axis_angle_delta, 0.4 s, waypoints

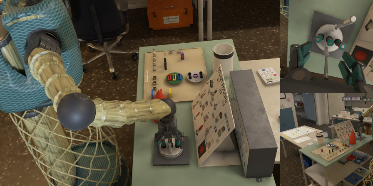R 539 -476 109, 0 0 -100, 98 -20 0, 90. Base. Camera 419 -1478 1349, 2 74 -67, 98 -14 -13

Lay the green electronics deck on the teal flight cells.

position: 0.2 0.7 10.7; rotation: -0.05 -0.68 0.73 0.1
base: 0.0 0.0 0.0
